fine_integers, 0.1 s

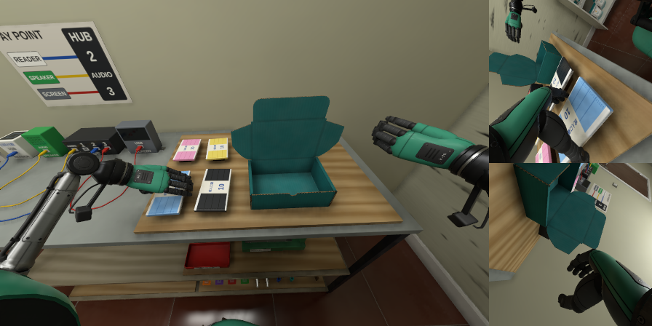R 591 -259 1036, 98 -8 -17, 9 100 4, 48, tips 15 15 124, 21 78 126, 4 78 125, -12 79 122, -27 81 109. L 422 344 868, 44 8 -90, -17 99 1, 96, tips 15 16 121, 21 -110 122, 4 -110 123, -13 -111 119, -28 -108 100. Base. Head 13 32. Camera 157 21 1271, 73 20 -66, 23 -97 -4
59067,-25872,103567,1045,17431,-277,4834,1517,1503,12443,2095,7843,12564,405,7832,12537,-1244,7908,12172,-2746,8103,10905,42181,34366,86752,-2270,26723,621,9600,1480,1631,12081,2097,-11018,12223,392,-11026,12333,-1258,-11089,11931,-2791,-10817,9970,0,0,0,2354,5619

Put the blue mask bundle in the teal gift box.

59245,-26021,103430,1514,17717,-290,4838,1515,1525,12444,2097,7784,12562,402,7799,12536,-1246,7892,12170,-2752,8058,10912,42351,34394,86334,-2264,26712,626,9600,1479,1714,12123,2097,-10933,12184,391,-11002,12343,-1262,-11085,11935,-2792,-10820,9982,-3,-1,-1,2346,5616
